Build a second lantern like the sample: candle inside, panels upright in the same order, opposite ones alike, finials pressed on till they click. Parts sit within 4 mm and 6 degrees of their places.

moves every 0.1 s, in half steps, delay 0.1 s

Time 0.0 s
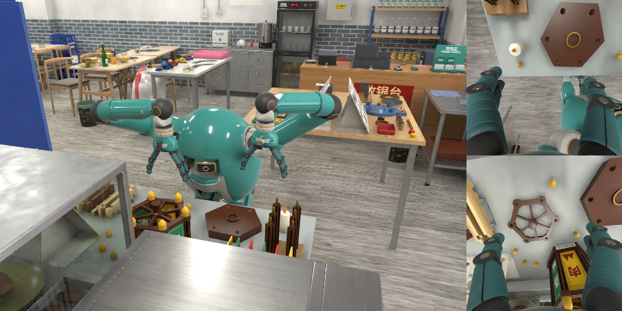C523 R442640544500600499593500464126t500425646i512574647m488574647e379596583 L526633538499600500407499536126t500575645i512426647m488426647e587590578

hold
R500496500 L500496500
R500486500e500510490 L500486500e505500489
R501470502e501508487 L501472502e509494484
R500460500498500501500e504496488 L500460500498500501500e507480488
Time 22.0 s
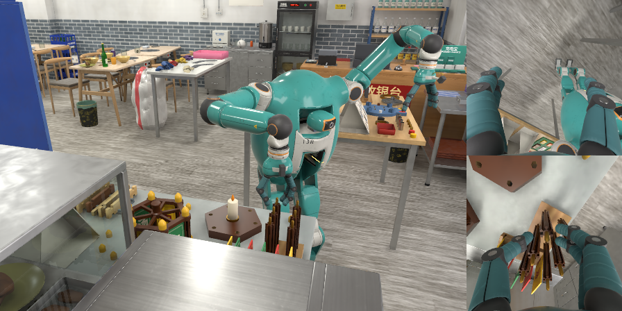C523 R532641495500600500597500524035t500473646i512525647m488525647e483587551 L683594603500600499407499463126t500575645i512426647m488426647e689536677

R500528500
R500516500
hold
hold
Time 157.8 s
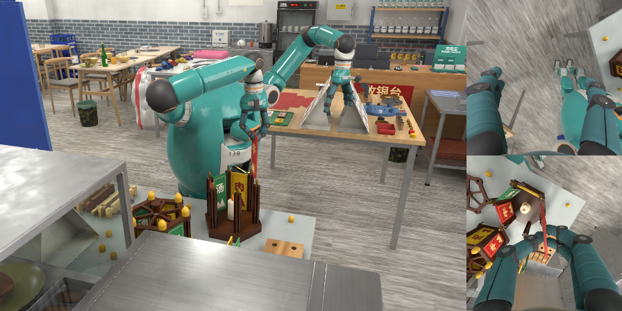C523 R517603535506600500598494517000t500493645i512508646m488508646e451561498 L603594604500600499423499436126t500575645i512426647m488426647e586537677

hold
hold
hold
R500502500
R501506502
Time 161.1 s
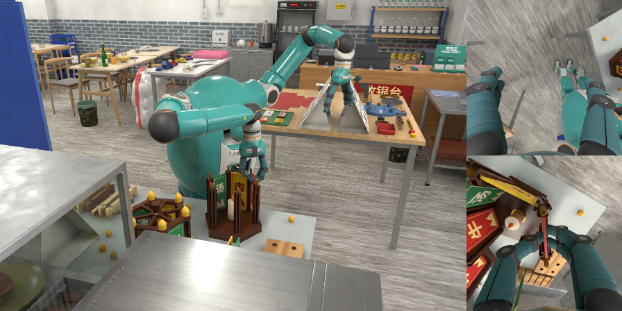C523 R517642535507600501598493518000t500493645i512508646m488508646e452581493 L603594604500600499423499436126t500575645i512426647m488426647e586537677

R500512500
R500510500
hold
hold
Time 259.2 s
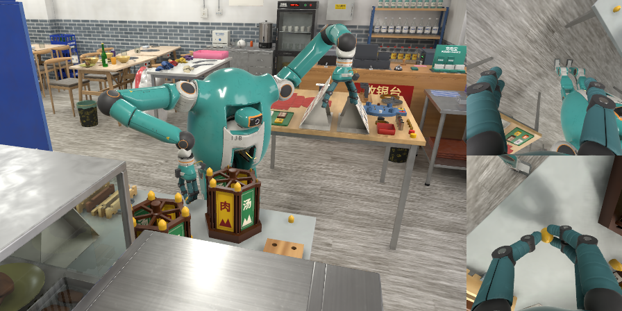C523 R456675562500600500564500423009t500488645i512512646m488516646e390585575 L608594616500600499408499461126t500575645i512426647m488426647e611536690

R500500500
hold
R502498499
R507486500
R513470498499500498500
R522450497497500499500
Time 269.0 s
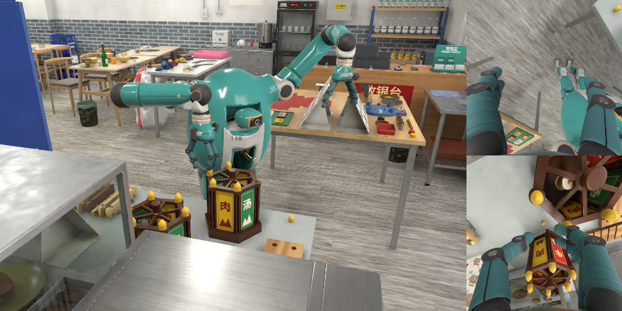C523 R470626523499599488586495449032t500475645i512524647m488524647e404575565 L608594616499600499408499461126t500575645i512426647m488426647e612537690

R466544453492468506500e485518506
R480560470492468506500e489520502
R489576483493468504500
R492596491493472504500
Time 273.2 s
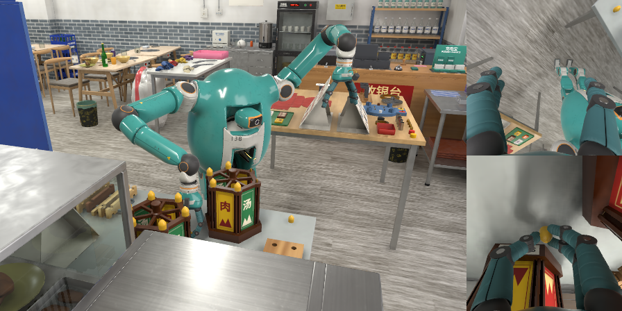C523 R462678511499598478600500494009t500487644i512513646m488512646e404595562 L608594616500600499408499461126t500575645i512426647m488426647e612537690

R501478504
R501486504
hold
hold
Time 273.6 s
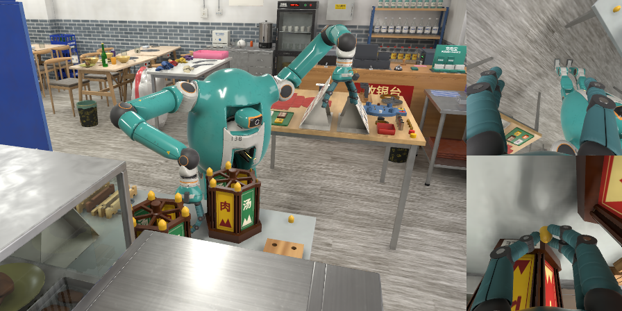C523 R463675512499598478600500494009t500487644i512513646m488512646e403594563 L608594616499600499408499461126t500575645i512426647m488426647e612537690

R499484498
R500464500
R502440499
R502422499502500499500
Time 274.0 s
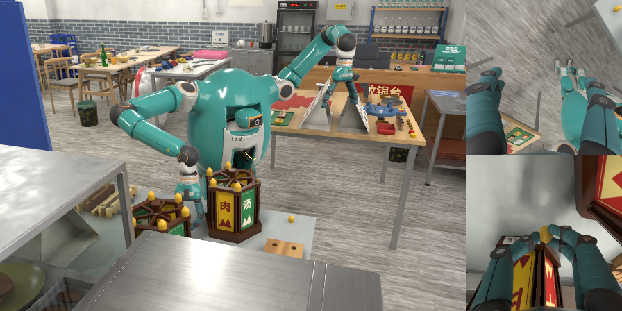C523 R462669512499598478600500494009t500487644i512513646m488512646e402590564 L608594616500600499408499461126t500575645i512426647m488426647e612537690

R500408500
R502400499e494454509
R502396499
R504398499502500499500
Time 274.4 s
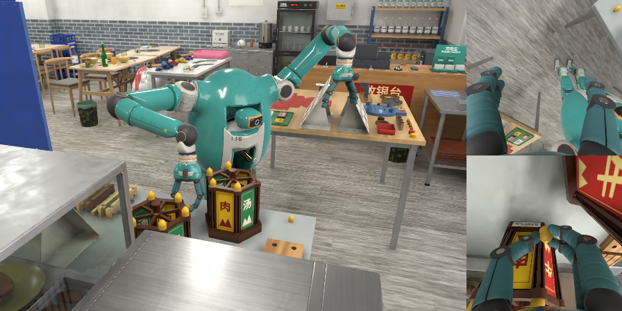C523 R463649512499598478600499494009t500487644i512513646m488512646e401581566 L608594616499600500408499461126t500575645i512426647m488426647e612537690

R512400499
R524408500
R552430509502500499500
R580456518
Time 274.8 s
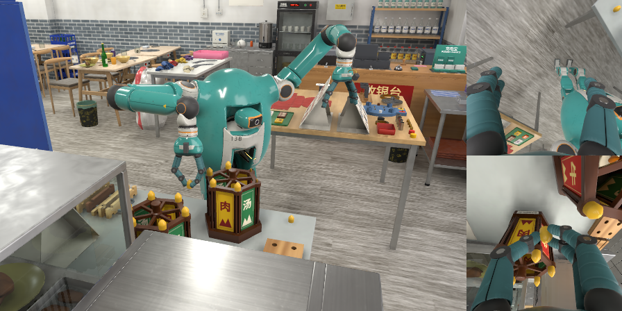C523 R467628512500598479600498494009t500487644i512513646m488512646e405576564 L608594616500600499408499461126t500575645i512426647m488426647e612537690

R596474524e567492464
R602486525e573492465
R600496527
R601502528502500499500
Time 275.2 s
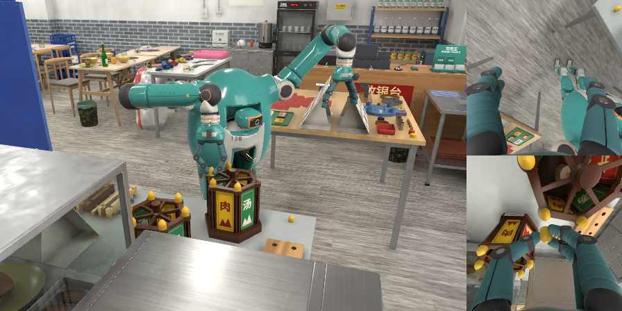C523 R487623517500598480600498494009t500487644i512513646m488512646e420575556 L608594616500600500408499461126t500575645i512426647m488426647e612537690

R600502527
R597504526
R589508524
R575512522
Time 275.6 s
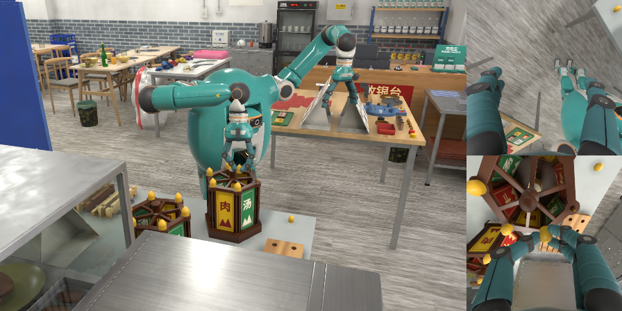C523 R509623523501598480600498494009t500487644i512513646m488512646e438577551 L608594616500600500408499461126t500575645i512426647m488426647e612537690

R551516514t500530482m500475487e544502497
R527518508
R511512502501500497500
hold
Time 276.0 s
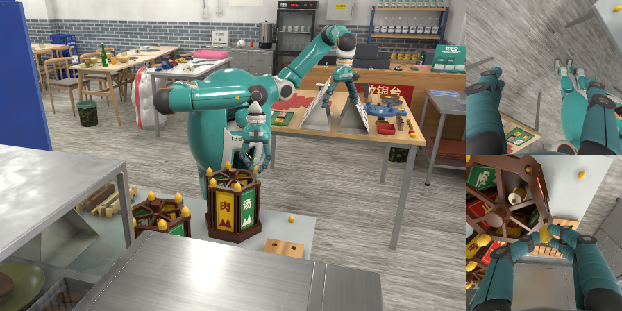C523 R519627526501598480600498494009t500487644i512513646m488512646e445578550 L608594616500600499408499461126t500575645i512426647m488426647e612537690

hold
hold
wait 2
R498502501
R498506501
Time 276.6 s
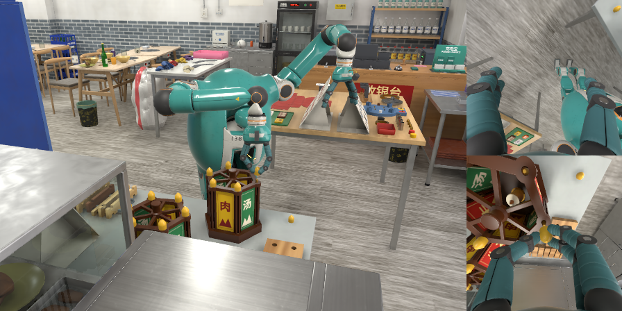C523 R519627525502598481600497494009t500487644i512513646m488512646e445578550 L608594616500600499408499461126t500575645i512426647m488426647e612537690

R497510499
R499512498
R500512500
R500512500
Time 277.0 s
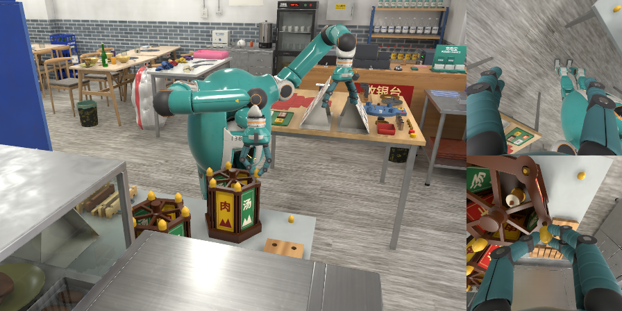C523 R519629525502598481600497494009t500487644i512513646m488512646e444579550 L608594616499600499408499461126t500575645i512426647m488426647e612537690

R500512500
R500512500
R500510500
R500510500
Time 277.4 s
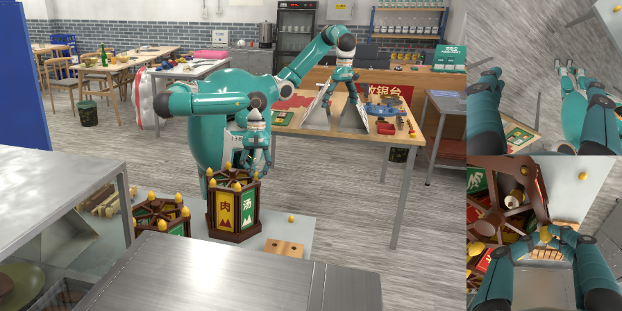C523 R519632525502598481600497494009t500487644i512513646m488512646e444580550 L608594616499600499408499461126t500575645i512426647m488426647e612537690

R500510500
R500512500
R501508502
R501504502
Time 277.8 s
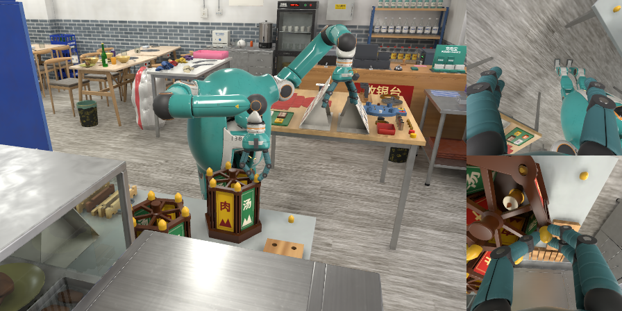C523 R519634525502598481600497494009t500487644i512513646m488512646e444581550 L608594616499600499408499461126t500575645i512426647m488426647e612537690

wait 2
R500506500
R500512500t500530483i500472485
R498516501501500502500
R498518501
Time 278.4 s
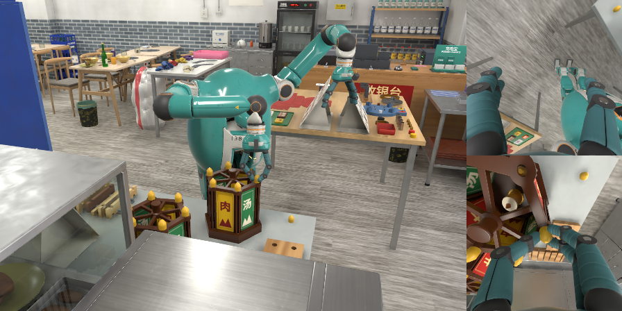C523 R519634526502598480600497494009t500487644i512513646m488512646e444582550 L608594616500600499408499461126t500575645i512426647m488426647e612537690

R499520498
R499522498
Rt500531481i500474487
hold
R497512499
R497506499
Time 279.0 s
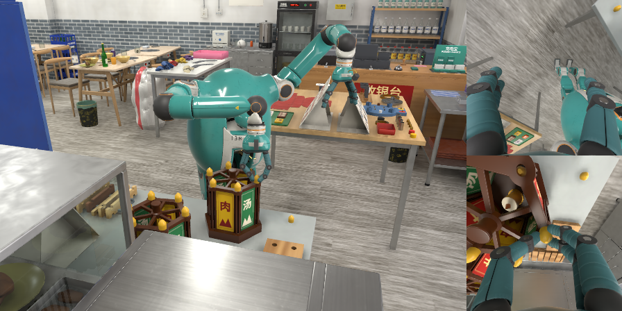C523 R519635526502598480600497494008t500487644i512513646m488512646e444582550 L608594616499600500408499461126t500575645i512426647m488426647e612537690

R500500500
R500496500
R500494500
hold
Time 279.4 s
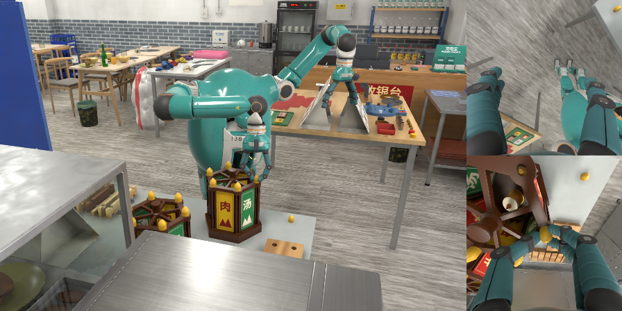C523 R519634525501598481600498494009t500487644i512513646m488512646e444582550 L608594616499600499408499461126t500575645i512426647m488426647e612537690

hold
hold
hold
R500504500
R500506500
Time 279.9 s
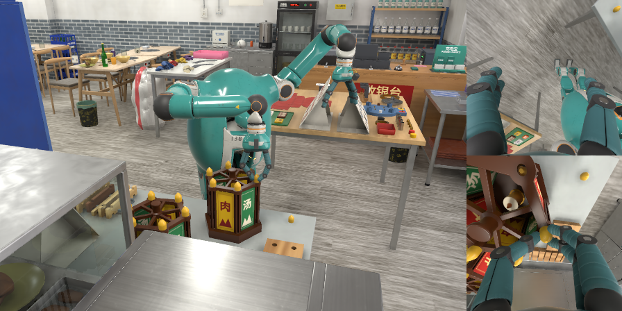C523 R519634525501598481600497494009t500487644i512513646m488512646e444582550 L608594616500600499408499461126t500575645i512426647m488426647e612537690

R500506500
R500506500
hold
hold
R500500500
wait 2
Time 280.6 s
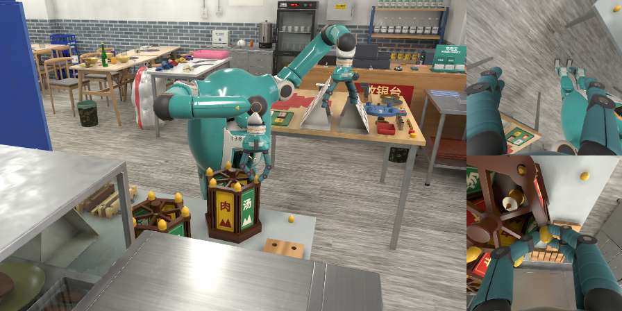C523 R519635525501598481600497494009t500487644i512513646m488512646e444582550 L608594616500600499408499461126t500575645i512426647m488426647e612537690

hold
Rt500520490i500483493m500485493
Rt500504499i500497499m500497499
Rt500499500i500501500m500501500
Rt500498500i500502500m500502500
Rt500497500i500503500m500503500
Rt500494500i500506500m500507500
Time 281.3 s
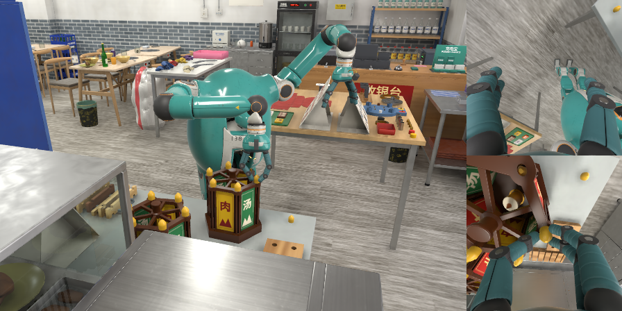C523 R519634525501598481600498494015t500484645i512516647m488515646e444582550 L608594616499600499408499461126t500575645i512426647m488426647e612537690

Rt500490500i500510499m500511500
Rt500493500i500507500m500509500
Rm500505500
Rm500501500
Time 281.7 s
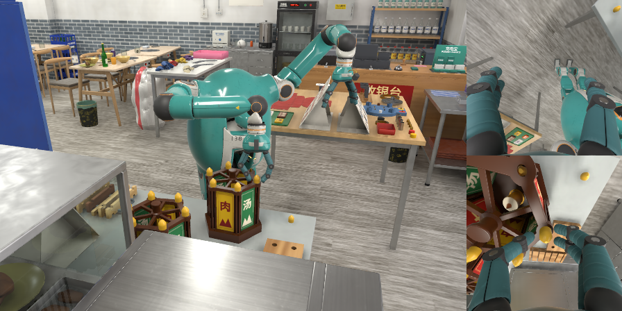C523 R519635525501598481600498494032t500475645i512524647m488524646e444582550 L608594616500600499408499461126t500575645i512426647m488426647e612537690

R500496500
R500482500
R500466500
R500454500
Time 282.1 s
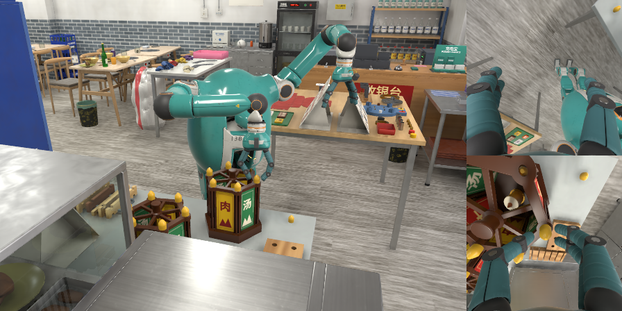C523 R519631526501598481600498494032t500475645i512524647m488524646e445580550 L608594616500600499408499461126t500575645i512426647m488426647e612537690

R510456508503500501500
R532474522506500501500
R555498535507500500500
R568526541507500500500
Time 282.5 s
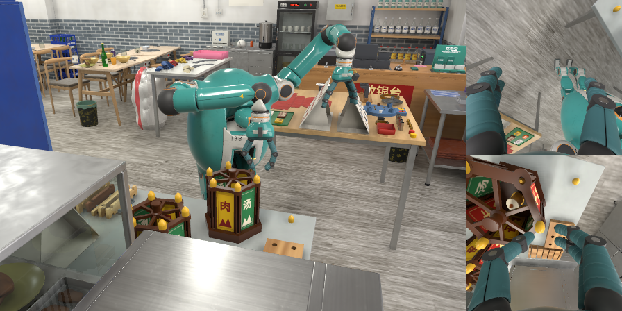C523 R525625530501599484600498494032t500475645i512524647m488524646e451578550 L608594616500600499408499461126t500575645i512426647m488426647e612537690

R571550541510500500500
R565570531510500500500e561532505
R556582522507500500500
R549588515507500500500
